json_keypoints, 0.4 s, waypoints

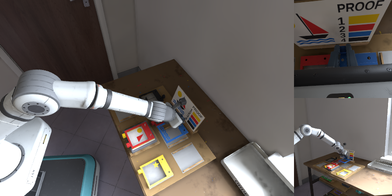R 841 165 860, 60 27 -75, 41 -91 0, 13. Base. Camera 657 -212 1548, 3 59 -81, 100 -5 0
{"arm": {"points": [768.0, 132.7, 950.2, 833.9, 179.8, 860.1, 847.1, 149.9, 860.1]}, "base": [0.0, 0.0, 0.000]}

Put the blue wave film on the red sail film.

{"arm": {"points": [653.1, 127.0, 965.1, 721.5, 168.3, 874.9, 729.6, 150.0, 874.9]}, "base": [-0.1, 0.0, 0.000]}
